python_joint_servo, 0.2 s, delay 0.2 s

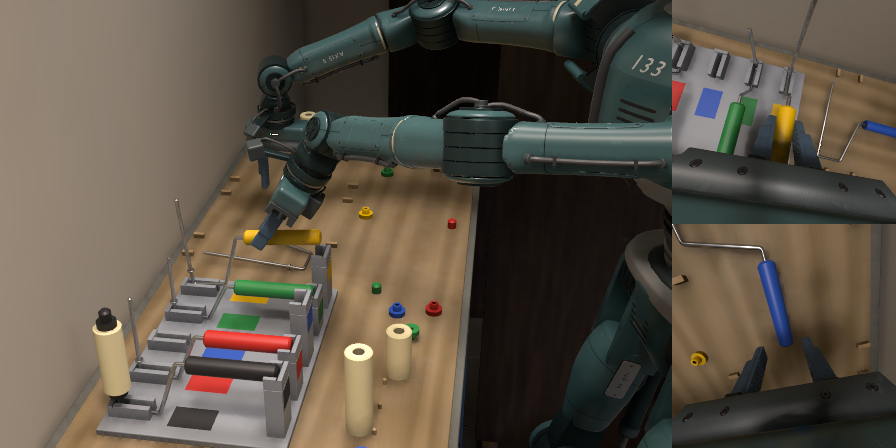R joints 88 41 -115 44 -71 70 -72, 579 -437 72, 0 0 -100, 95 -31 0, 48. L joints 90 -11 -111 53 -106 53 61, 613 -124 132, 52 -15 -84, -26 -97 2, 23. Torso joints 478. Base. Camera 589 1097 807, -6 -88 -48, -100 8 -2
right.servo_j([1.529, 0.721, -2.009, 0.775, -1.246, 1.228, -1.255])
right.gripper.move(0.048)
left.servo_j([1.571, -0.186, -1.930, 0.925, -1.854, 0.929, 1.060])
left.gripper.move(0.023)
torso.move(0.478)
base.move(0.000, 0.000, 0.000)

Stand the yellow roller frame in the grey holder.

left.servo_j([1.555, -0.174, -1.978, 0.980, -1.963, 0.867, 1.186])
left.gripper.move(0.000)
